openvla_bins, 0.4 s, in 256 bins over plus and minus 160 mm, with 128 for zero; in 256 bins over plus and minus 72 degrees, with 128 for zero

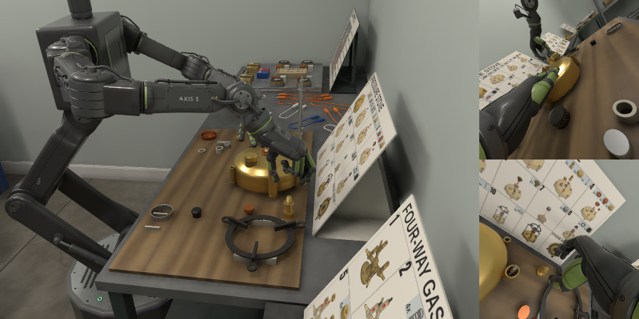R 115 43 949, 5 88 47, 98 5 -19, 44, tips 15 17 124, 24 76 126, 7 77 125, -10 41 66, -22 39 59. L 42 -25 1275, 14 99 5, -15 -3 99, 29, tips 55 -104 74, 27 -142 98, 4 -153 102, -17 -145 98, -40 -123 85. Base. Camera 601, -5 -88 -46

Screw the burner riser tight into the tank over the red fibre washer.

129 141 134 128 128 128 117 128 128 128 128 128 128 128 128 128 128 128 128 128 128 128 128 128 128 128 128 128 78 128 128 128 128 128 128 128 128 128 128 128 128 128 128 128 128 128 128
